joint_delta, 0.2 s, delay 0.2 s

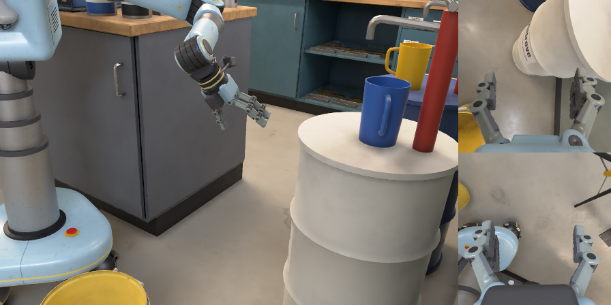R joints 28 29 97 31 -115 4, 485 -406 677, 0 0 -100, 0 -100 0, 104. L joints -5 73 108 38 -101 -22, 339 639 725, -14 58 -80, 66 66 37, 104. Torso joints 267. Camera 1313 406 1106, -89 18 -42, 18 98 3

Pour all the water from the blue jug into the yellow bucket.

R500500500499500500500 L437554490358521350500
